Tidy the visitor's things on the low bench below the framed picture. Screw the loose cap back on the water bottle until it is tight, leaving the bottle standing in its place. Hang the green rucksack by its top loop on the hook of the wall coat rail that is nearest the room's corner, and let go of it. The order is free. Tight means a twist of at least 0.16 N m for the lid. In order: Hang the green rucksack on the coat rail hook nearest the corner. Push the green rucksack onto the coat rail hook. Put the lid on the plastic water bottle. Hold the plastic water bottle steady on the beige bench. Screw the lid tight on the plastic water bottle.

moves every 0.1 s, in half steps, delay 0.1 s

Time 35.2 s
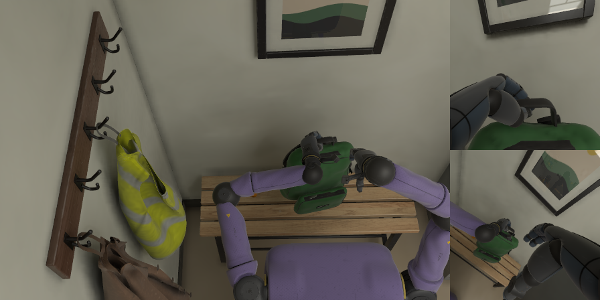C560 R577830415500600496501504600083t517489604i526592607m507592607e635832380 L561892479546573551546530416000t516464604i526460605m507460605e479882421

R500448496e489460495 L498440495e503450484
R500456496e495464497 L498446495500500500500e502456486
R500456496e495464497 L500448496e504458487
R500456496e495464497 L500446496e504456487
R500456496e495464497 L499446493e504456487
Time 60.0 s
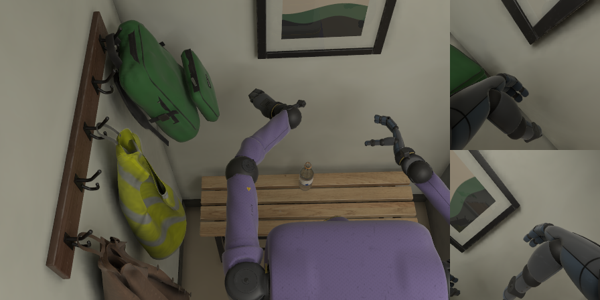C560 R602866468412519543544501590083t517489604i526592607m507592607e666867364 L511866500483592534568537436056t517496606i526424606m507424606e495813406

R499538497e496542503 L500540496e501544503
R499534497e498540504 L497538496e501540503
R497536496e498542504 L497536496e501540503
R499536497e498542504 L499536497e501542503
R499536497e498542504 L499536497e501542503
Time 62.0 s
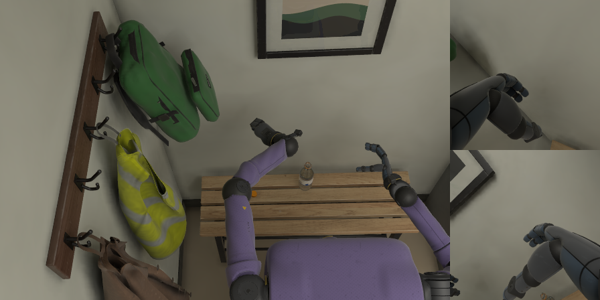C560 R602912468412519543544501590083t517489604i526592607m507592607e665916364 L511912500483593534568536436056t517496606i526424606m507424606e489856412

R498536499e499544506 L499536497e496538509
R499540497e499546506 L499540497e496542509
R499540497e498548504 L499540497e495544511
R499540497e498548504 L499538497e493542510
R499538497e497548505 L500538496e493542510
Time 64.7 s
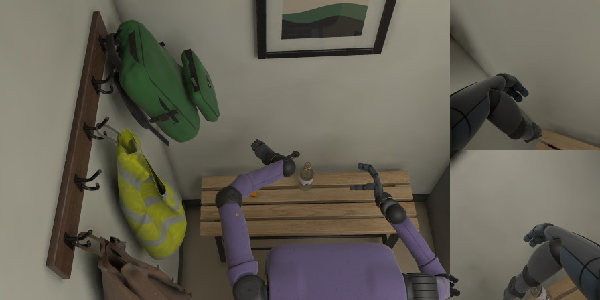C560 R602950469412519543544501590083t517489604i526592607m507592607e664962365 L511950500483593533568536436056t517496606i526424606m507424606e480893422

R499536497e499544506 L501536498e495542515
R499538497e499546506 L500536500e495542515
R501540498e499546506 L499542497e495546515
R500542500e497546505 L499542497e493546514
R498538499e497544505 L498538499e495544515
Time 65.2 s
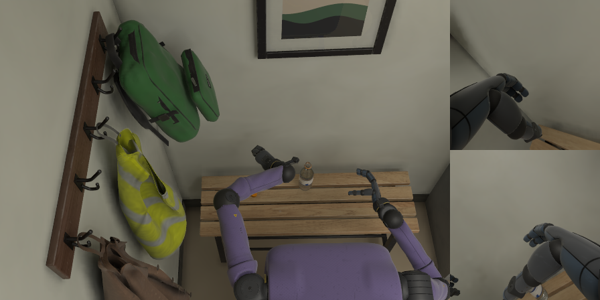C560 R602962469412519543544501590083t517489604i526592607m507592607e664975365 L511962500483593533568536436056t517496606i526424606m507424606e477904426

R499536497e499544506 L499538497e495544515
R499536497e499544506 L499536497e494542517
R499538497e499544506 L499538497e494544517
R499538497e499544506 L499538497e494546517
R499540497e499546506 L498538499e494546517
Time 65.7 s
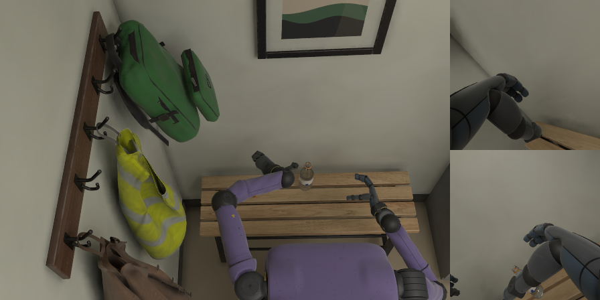C560 R602973469412519543544501590083t517489604i526592607m507592607e664987365 L511973500483593533568536436056t517496606i526424606m507424606e475915430

R500540500e497546505 L500538500e494546517
R500538500e497544505 L501538498e494546517
R499534497e499542506 L499534497e494542517
R499534497e499544506 L499534497e494544517
R499538497e498544504 L499540497e493548519
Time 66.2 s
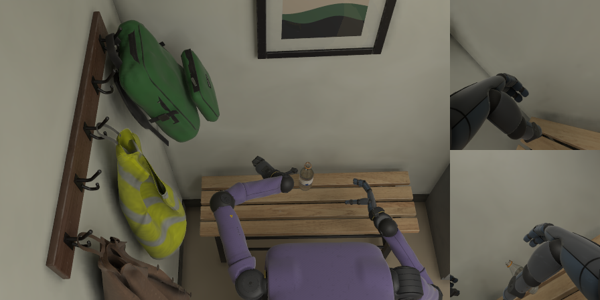C560 R602984469412519543544501590083t517489604i526592607m507592607e663999366 L511984500483593534568536436056t517496606i526424606m507424606e472927434

R499538497e498544504 L499536497e494546517
R499536497e498544504 L499536497e493546519
R501536498e497544505 L499536497e493546519
R501538498e498544504 L501538498e495548520
R499536497e498544504 L501536498e493548519
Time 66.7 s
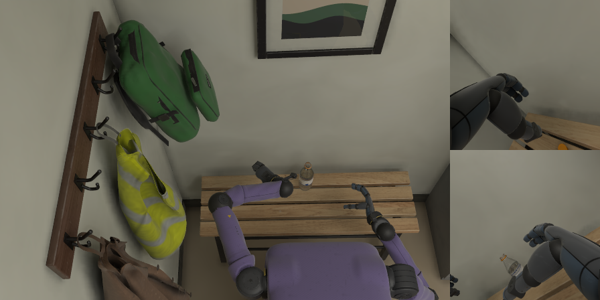C560 R602995469412519543544501590083t517489604i526592607m507592607e663999366 L511995500483593533568536436056t517496606i526424606m507424606e469938439

R499534497e497544505 L499532497e493546519
R499528497e497544507 L497526496e491544518
R499520497e497538507 L499518497e493536514
R499510497e496524505 L501510498502500501500e497524510
R499502497502500501500e496510503 L500502496e500514504
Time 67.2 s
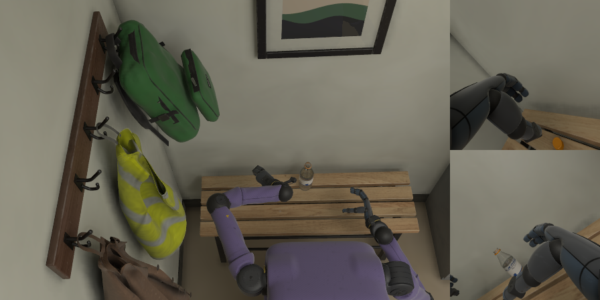C560 R602999468412519543544501590083t517489604i526592607m507592607e662999366 L511999499483593533568536436056t517496606i526424606m507424606e467950443

R499498497e499502502
Re498500504
L500500500
hold
L500500500
L495510506493500497500
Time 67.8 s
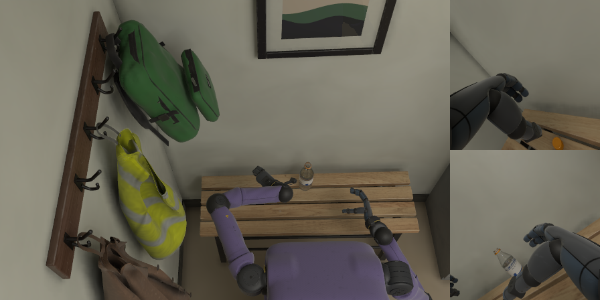C560 R602999468412518544544500590083t517489604i526592607m507592607e662999366 L511999499483592534568536436056t517496606i526424606m507424606e466951443

L486528515484500492500
L474546525472502489500
L468562534465502485500
L467572526466500484500
L471578510474500485500
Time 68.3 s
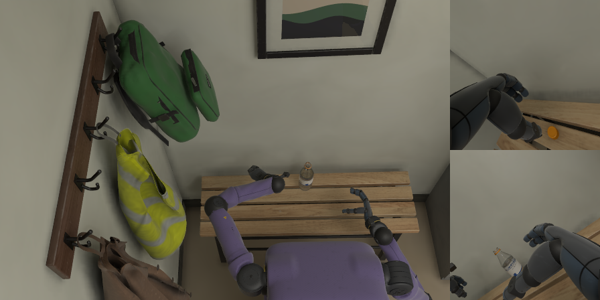C560 R602999468412518544544500590083t517489604i526592607m507592607e662999366 L505999505492599512570515430056t517496606i526424606m507424606e464954443

L479578499484500488500
L486574493491500491500
L491560491495500496500
L496544494
L499530497
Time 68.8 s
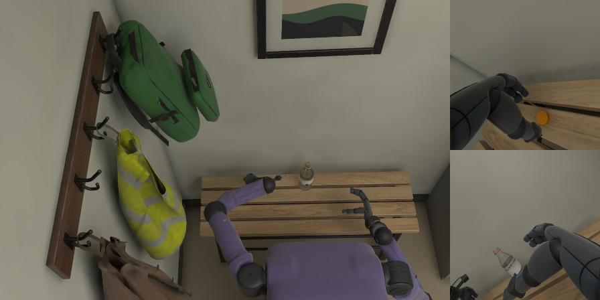C560 R602999468412518544544500590083t517489604i526592607m507592607e662999366 L501999505500600500570500429056t517496606i526424606m507424606e463964441

R501498498 L501522498
L501510498
hold
hold
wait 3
L502498501
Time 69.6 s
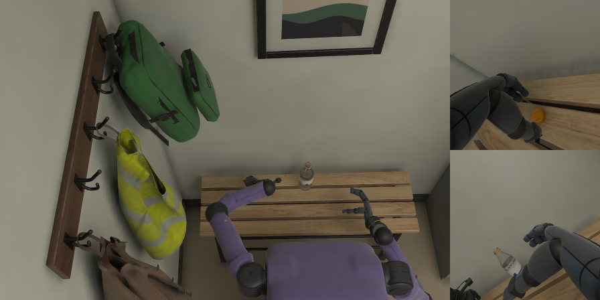C560 R602999468412518544544500590083t517489604i526592607m507592607e662999366 L501999505500600500570500429056t517496606i526424606m507424606e464967442

hold
hold
hold
L496510498
L495524497
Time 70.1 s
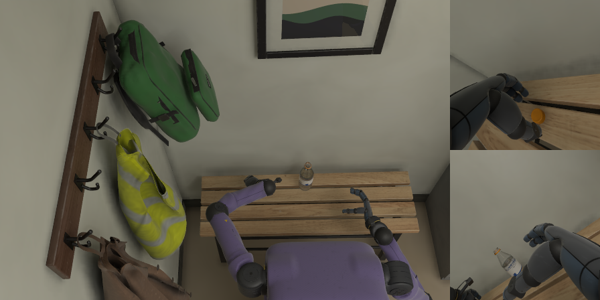C560 R602999468412518544544500590083t517489604i526592607m507592607e662999366 L501999505500600500570500429056t517496606i526424606m507424606e464967442

L495534497
L495538497
L495534497
L496526498
L499518497
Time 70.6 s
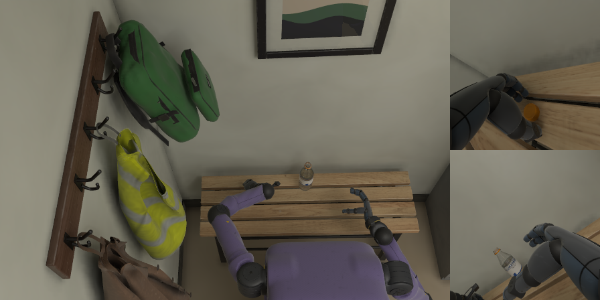C560 R602999468412518544544500590083t517489604i526592607m507592607e662999366 L500999505500600500570500429056t517496606i526424606m507424606e465972441

L501512498
L501508498
L501506498
hold
hold
Lt501499500
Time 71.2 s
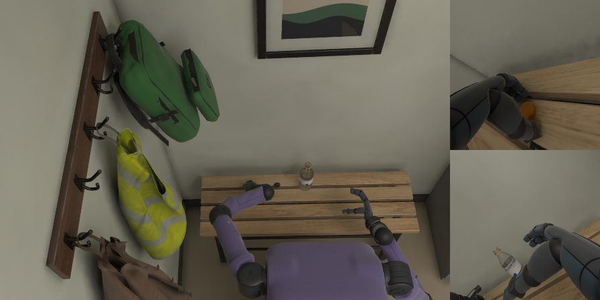C560 R602999468412518544544500590083t517489604i526592607m507592607e662999366 L500999505500600501570500429056t516496606i526425606m507425606e467974441

L500506496
Lt501495500i500505501m500505501
L499502497i500505500m500505500
L497496496
Lt500495500i500505500m500505500
Lt500495500i500505500m500505500
Li500505500m500505500
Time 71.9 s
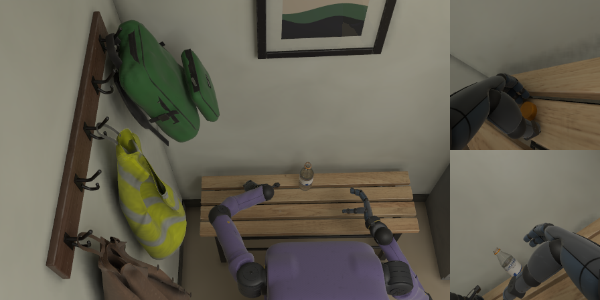C560 R602999468412518544544500590083t517489604i526592607m507592607e662999366 L500999505500600500570500429046t517491606i526430606m507430606e466974441

Lt500496500i500505500m500505500
Lt500496500i500499500m500505500
Lt500496500m500505500
Lt500496500m500505500
Lt500496500
Lt500496500
Lt500496500
Lt500496500
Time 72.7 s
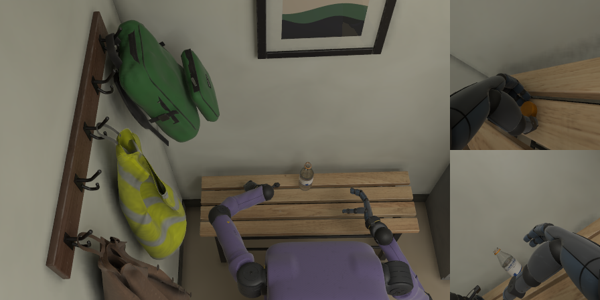C560 R602999468412518544544500590083t517489604i526592607m507592607e662999366 L500999505500600500570500429033t517483606i526435607m507435607e466974441

L501494498t500496500m500501500
L501480498t500496500
L500462500t500496500m500501500
L504442500t500496500m500501500
L513428502t500496500m500501500
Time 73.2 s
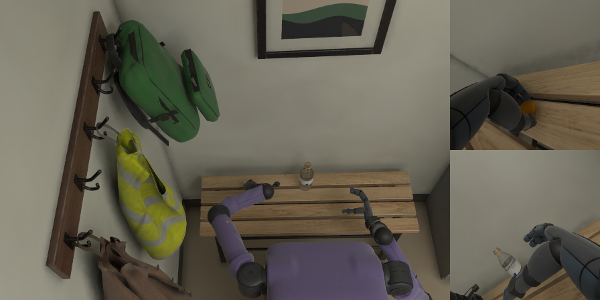C560 R602999468412518544544500590083t517489604i526592607m507592607e662999366 L500999505500600500570500429029t517478606i526434607m507434607e465972441

L527420504t500495498i500505499m500503499
L539418506t501483494i500515496m500509498
L552420507t503472487i500523492m500514497
L560422509t503469485i500524491m500513496
L564422511500498500500m500513497
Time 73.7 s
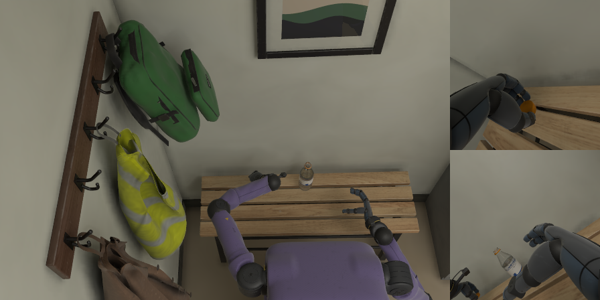C560 R602999468412518544544500590083t517489604i526592607m507592607e662999366 L508999506500600500570500429023t517474605i526436606m507436606e467962444

L564420511m500513496
L563422508t502471486i500524491
L561424507
L562422510t498478491i500519493m500510497
L564420511500498500500t496481493i500516495m500508498
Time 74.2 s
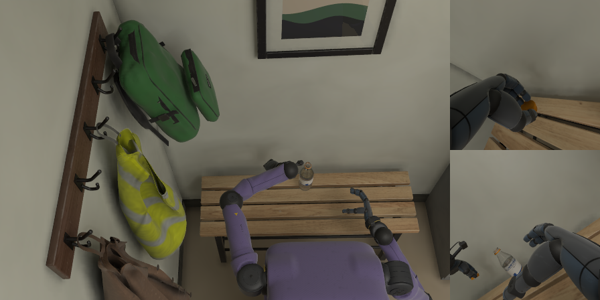C560 R602999468412518544544500590083t517489604i526592607m507592607e662999366 L525999509500600500571500430020t522472604i526437606m507437606e480953448

L566426510t495481493
L571436510
L577454510
L584472509
L584488509
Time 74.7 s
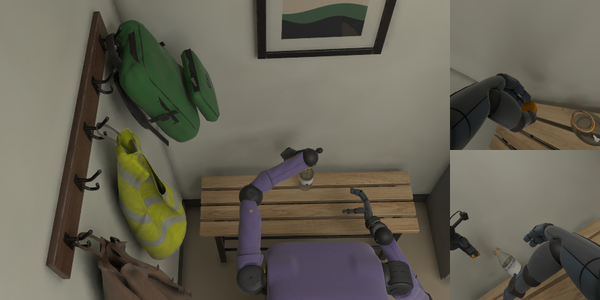C560 R602999468412518544544500590083t517489604i526592607m507592607e662999366 L545990512500600500572500430021t520474605i526437606m507437606e501945449

L580500510i500515495
L557512505t497476490i500517494m500509498
L530522501t498473488i500520493m500510497
L509522500
L503516499t496479492i500515495m500507498
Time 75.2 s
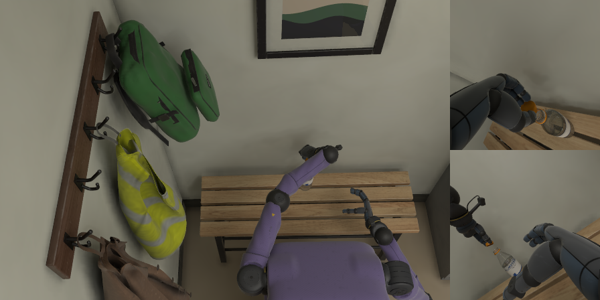C560 R602999468412518544544500590083t517489604i526592607m507592607e662999366 L563992515500600499572500430021t519474605i526437606m507437606e524948445

L499506497t496480492
L497500496
hold
hold
hold
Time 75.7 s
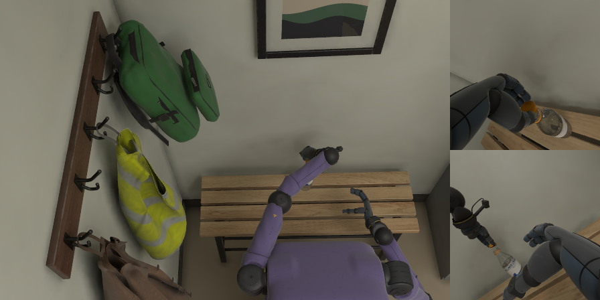C560 R602999468412518544544500590083t517489604i526592607m507592607e662999366 L564995515500600500572500430022t518474605i526437606m507437606e525950444

hold
hold
L495498493
hold
hold
L497496496
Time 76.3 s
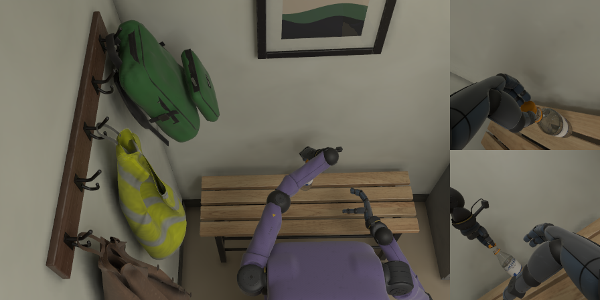C560 R602999468412518544544500590083t517489604i526592607m507592607e662999366 L563995515500600500572500430022t518474605i526437606m507437606e524950445

hold
L495496496503498499500
L495498496510492498500
L496500494517488497500
L498500490524484496500e483516507
L495500491527480495500
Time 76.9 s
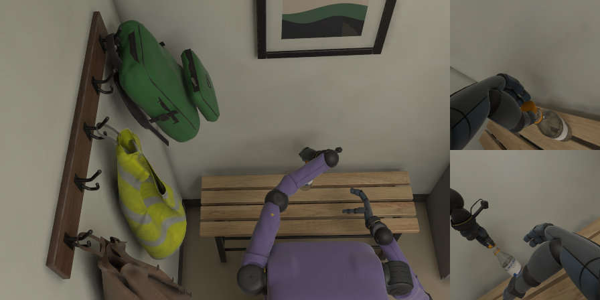C560 R602999468412518544544500590083t517489604i526592607m507592607e662999366 L563995515501600507575504434022t518474605i526437606m507437606e522950446

L496502489527478495500t496479492
L495500491529478496500
L497500492529480496500
L497502492526480497500
L500502491523482498500
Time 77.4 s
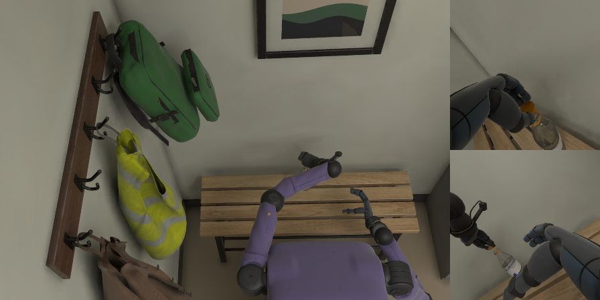C560 R602999468412518544544500590083t517489604i526592607m507592607e662999366 L562995514501594533587515452022t515475605i526437606m507437606e519952447

L499500493519486498500
hold
Lt501479492
hold
hold
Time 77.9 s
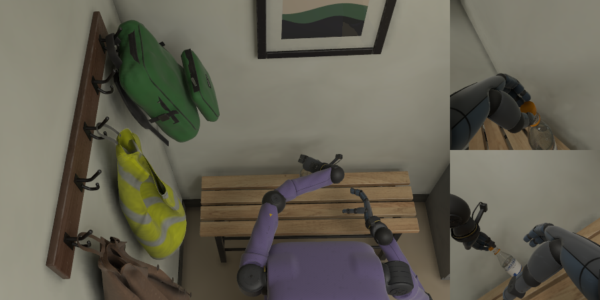C560 R602999468412518544544500590083t517489604i526592607m507592607e662999366 L563996513499589545591520464022t515475605i526437606m507437606e520954446

hold
hold
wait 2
L500502500499500497500
L499508502498500495500
L498510499
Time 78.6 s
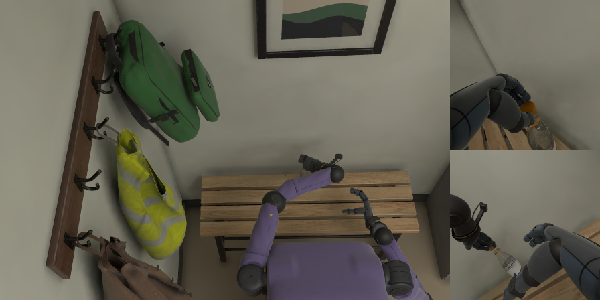C560 R602999468412518544544500590083t517489604i526592607m507592607e662999366 L563997513500590544591518464022t515475605i526437606m507437606e520954446

R497498501 L498508499499500497500
R485504517500502500500e461522517 L499508497
R470514539502504501500e418540527 L499508497
R456524559502508501500e382546537 L496508498t501479492m500508498
R447528572504510502500e375536548 L497506496500502500500e500518500
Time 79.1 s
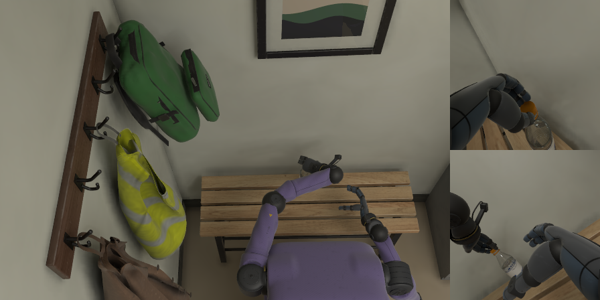C560 R598999475413517546546500589083t517489604i526592607m507592607e653999369 L563999514501590544592516464022t515475605i526437606m507437606e520956446

R443528577503510504500 L497504496500514500500e480520506
R444528575501512503500e397508553 L496502498500528500500t501477491i500517494
R446526571502512501500e386500547 L494502499500546500500t502474489i500519493m500510497
R446526570502510501500e389492546 L492502498500562500500t502471488i500521492m500511497
R450524562e422486547 L493502497498568499500t502471486i500522491m500512496e403484509
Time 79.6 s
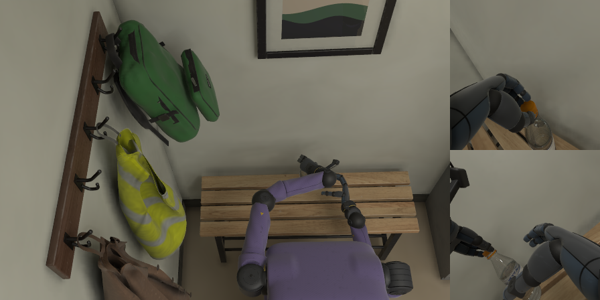C560 R583999495417514554555499584083t517489604i526592607m507592607e622999381 L562999514512590543579517441021t517474605i526437606m507437606e510957449

R451524556501500503500e457484553 L493502497498570499500
R457524548501494503500e500486555 L493502497498570499500
R459524540500490500500e530486559 L494502499498572499500
R462522533498488499500e538486558 L495502502498572499500
R465518526498488499500e532484553 L493504501498570499500t499472487
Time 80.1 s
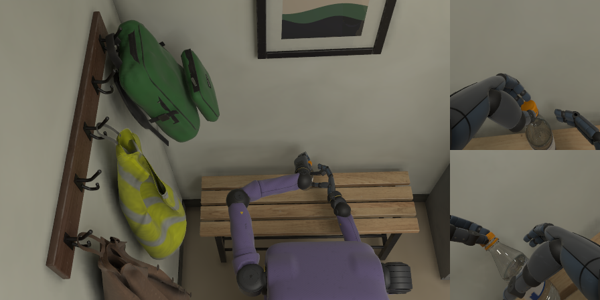C560 R570999509415513551551500586083t517489604i526592607m507592607e615999395 L561999513535590526527517405020t519473605i526438606m507437606e485953449

R472516517500490500500 L496504500498564499500
R478510514500492500500 L496504500498558499500e474506494
R484508510500494500500 L497504501498548499500
R488504506500496500500 L497504501500538500500
R495498502e494494508 L501502498500522500500
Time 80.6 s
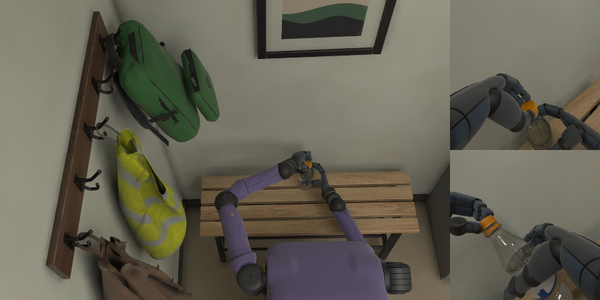C560 R563999514411513544544500590083t517489604i526592607m507592607e620999405 L560999514544590505476517404020t519473605i526438606m507438606e474953447

hold
L500502496
Lt498472487
hold
hold
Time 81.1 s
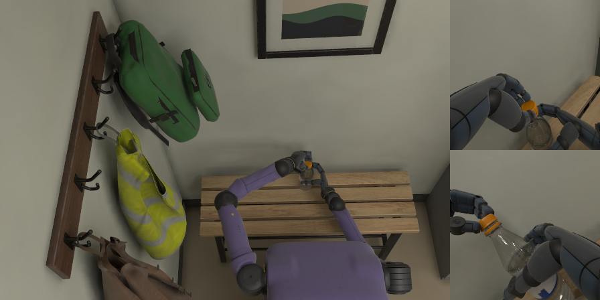C560 R563999514411513543544500590083t517489604i526592607m507592607e619999405 L560999514544590503470517406020t519473605i526438606m507438606e474952446

Rt500511501i500488500m500488500 L502500496t498485495i500511497m500506499
L502498496t501500500i500499500m500499500
Rt500513501i500489500m500489500 Lt500502500i500498500m500498500
Rt500512500i500489500m500489500 L502498496500500500500t500503500i500496500m500496500
Rt500503500i500498500m500499500 Lt499514500i500490500m500490500
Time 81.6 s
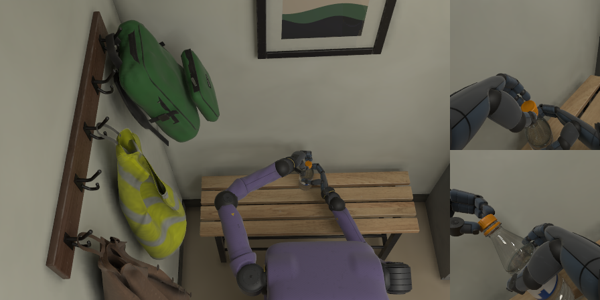C560 R563999514411513543544500590062t517501606i526579607m507579607e619999405 L560999514544590502470517406025t519476605i526435606m507435606e474952447

Rt500513501i500493500m500498500 L500498496499498502500t498517500i500489500m500488500
Rt501527498i500484498m500493500 L502498496499486506500t498512500i500494500m500493500
Rt502537494i500476495m500488499 L504496495499472511500t499505500i500502500m500501500
Rt502535494i500475495m500487499 L506496496496458518500
Rt502536492i500473494m500485498 L505496498494444522500
